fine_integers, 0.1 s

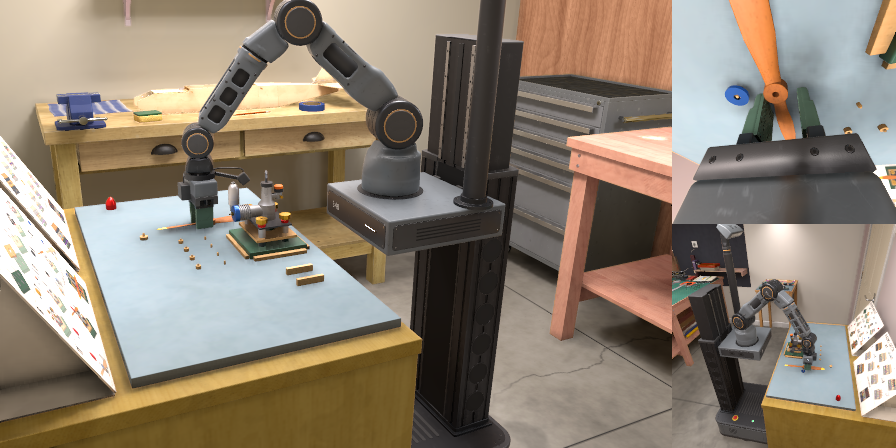R 491 -122 32, 0 0 -100, -2 100 0, 32. Base. Camera 852 1285 550, -42 -84 -34, -90 44 2
49097,-12180,3219,-317,31390,3,3248,0,0,0

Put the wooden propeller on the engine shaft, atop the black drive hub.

48248,-12336,3205,-304,31391,11,3248,-1,0,-1
